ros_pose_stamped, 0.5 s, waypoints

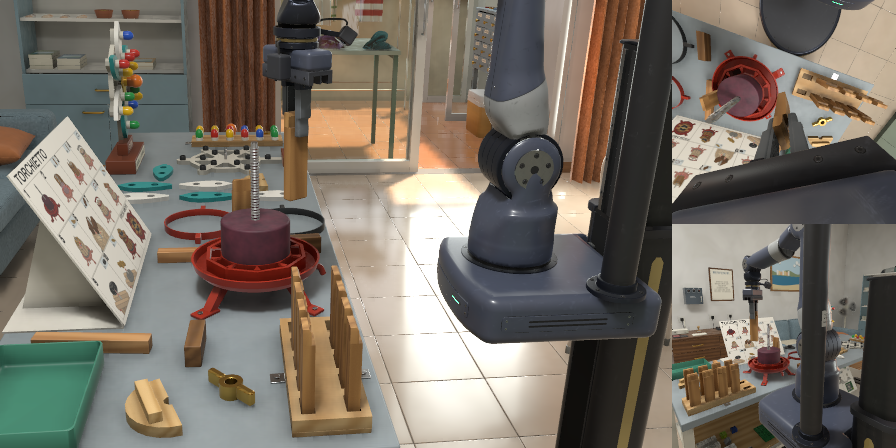R 434 20 334, 0 0 -100, -58 82 0, 15. Base. Camera 517 1128 587, -12 -93 -35, -99 12 2
pose: {position: {x: 0.4344, y: 0.0199, z: 0.3337}, orientation: {x: -0.303, y: 0.953, z: 0.001, w: 0.001}}
gripper: {position: 0.0152}
base: {forward: 0.0000, left: 0.0000, turn_left: 0.000}

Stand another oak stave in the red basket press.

pose: {position: {x: 0.4780, y: -0.0378, z: 0.4234}, orientation: {x: 0.099, y: 0.995, z: 0.001, w: -0.002}}
gripper: {position: 0.0002}
base: {forward: 0.0000, left: 0.0000, turn_left: 0.001}
